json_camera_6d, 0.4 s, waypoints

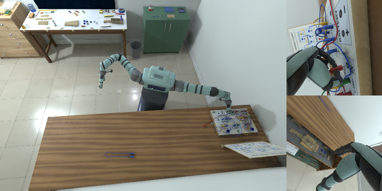R -417 -121 1434, -19 46 87, -21 84 -49, 81, tips 13 -10 103, 18 89 104, 3 90 105. L 942 179 1498, 65 59 47, 33 -78 53, 3, tips 15 -26 90, 17 -45 92, 5 -38 53. Base. Camera 1389, 5 -50 -86
{"right": {"position": [-0.417, -0.121, 1.434], "rotation": [0.958, 0.280, 0.067, -0.212, 0.844, -0.492], "gripper": 0.081, "thumb": [0.013, -0.010, 0.103], "index": [0.018, 0.089, 0.104], "middle": [0.003, 0.090, 0.105]}, "left": {"position": [0.942, 0.179, 1.498], "rotation": [-0.683, 0.192, 0.705, 0.325, -0.784, 0.529], "gripper": 0.003, "thumb": [0.015, -0.026, 0.090], "index": [0.017, -0.045, 0.092], "middle": [0.005, -0.038, 0.053]}, "base": [0.000, 0.000, 0.000]}

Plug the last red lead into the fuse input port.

{"right": {"position": [-0.418, -0.121, 1.435], "rotation": [0.958, 0.280, 0.067, -0.212, 0.844, -0.492], "gripper": 0.081, "thumb": [0.013, -0.010, 0.103], "index": [0.018, 0.089, 0.104], "middle": [0.003, 0.090, 0.105]}, "left": {"position": [0.942, 0.182, 1.504], "rotation": [-0.683, 0.193, 0.705, 0.324, -0.784, 0.529], "gripper": 0.000, "thumb": [0.017, -0.035, 0.085], "index": [0.018, -0.034, 0.085], "middle": [0.005, -0.038, 0.053]}, "base": [0.000, 0.000, 0.000]}
